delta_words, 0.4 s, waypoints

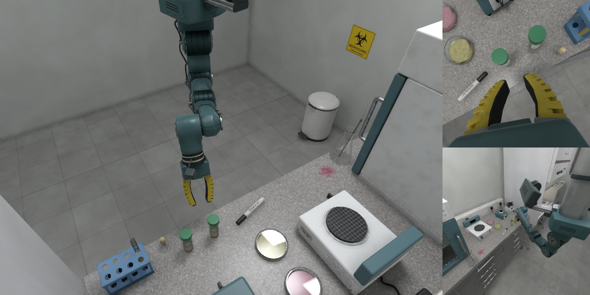R -74 724 507, 11 91 -40, -96 0 -27, 33. Base. Camera 1739, -1 70 71, 100 2 0

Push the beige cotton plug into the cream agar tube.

R right 0 tipaway 0 close 1 B493464499
